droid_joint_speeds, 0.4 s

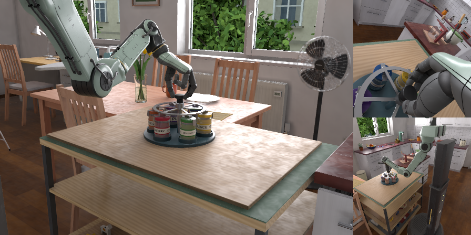R joints -17 26 92 -37 -104 61, 671 60 179, 0 1 -100, 52 -85 0, 31, tips 18 30 148, 31 81 150, 8 80 149, -13 51 68. Torso joints 772. Base. Camera -305 -811 457, 71 65 -27, 67 -74 1

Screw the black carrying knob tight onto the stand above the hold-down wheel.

[-0.04, 0.14, -0.24, -0.11, -0.22, 0.44, 0.71, -0.010, -0.045, 0.010, 0.003, 0.023, 0.005, 0.000, 0.021, 0.007, 0.000, 0.000, 0.004, 0.000, 0.000, 0.000, 0.000]
